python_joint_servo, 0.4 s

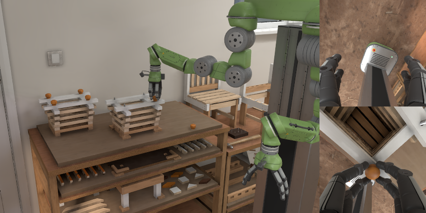R joints 64 -3 88 19 132 131 -158, 284 -618 229, 0 1 -100, -69 -72 0, 14, tips 18 -15 147, 18 15 147, -18 13 147, -18 -12 147. L joints -2 -32 11 130 126 140 -122, 264 190 89, 0 0 -100, 34 -94 0, 126, tips 18 74 147, 18 -74 147, -18 -74 147, -18 74 147. Torso joints 782. Base. Camera 1137 894 770, -48 -82 -33, -86 50 1
right.servo_j([1.121, -0.047, 1.538, 0.324, 2.308, 2.293, -2.760])
right.gripper.move(0.014)
right.move_thumb(0.018, -0.015, 0.147)
right.move_index(0.018, 0.015, 0.147)
right.move_middle(-0.018, 0.013, 0.147)
right.move_ring(-0.018, -0.012, 0.147)
left.servo_j([-0.037, -0.562, 0.192, 2.270, 2.202, 2.441, -2.122])
left.gripper.move(0.126)
left.move_thumb(0.018, 0.074, 0.147)
left.move_index(0.018, -0.074, 0.147)
left.move_middle(-0.018, -0.074, 0.147)
left.move_ring(-0.018, 0.074, 0.147)
torso.move(0.782)
base.move(0.000, 0.000, 0.000)

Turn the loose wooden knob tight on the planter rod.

right.servo_j([1.118, -0.046, 1.472, 0.424, 2.261, 2.354, -2.319])
right.gripper.move(0.008)
right.move_thumb(0.018, -0.011, 0.146)
right.move_index(0.018, 0.009, 0.145)
right.move_middle(-0.018, 0.009, 0.146)
right.move_ring(-0.018, -0.005, 0.146)
left.servo_j([-0.039, -0.562, 0.193, 2.270, 2.201, 2.442, -2.120])
